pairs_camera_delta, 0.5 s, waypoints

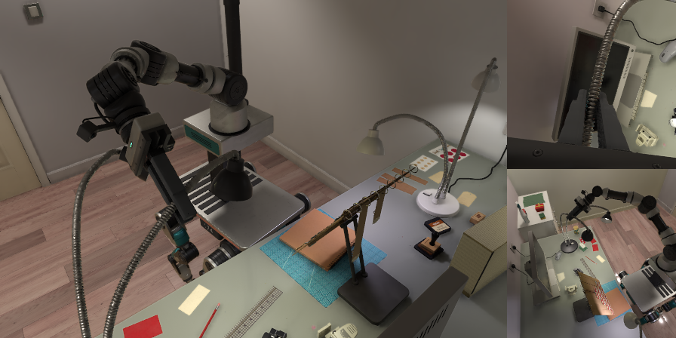R -115 75 631, 52 83 -21, -38 45 81, 15. Camera 986, -3 -80 -59

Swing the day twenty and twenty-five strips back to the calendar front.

position x=+24 y=+29 z=-38 rotation rx=-0.7 ry=+6.3 rz=+6.7 grip=-15
